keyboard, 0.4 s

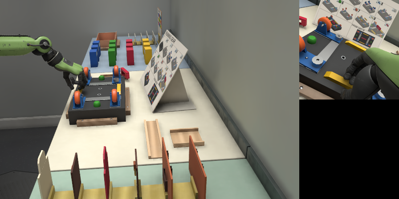R -319 480 1278, -1 98 17, 100 0 6, 18, tips 15 29 124, 24 65 125, 7 61 124, -10 40 66. Base. Camera 566, -1 39 92, 100 3 0

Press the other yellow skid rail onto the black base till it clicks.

> z7 index 0 -1 0 middle -1 3 1
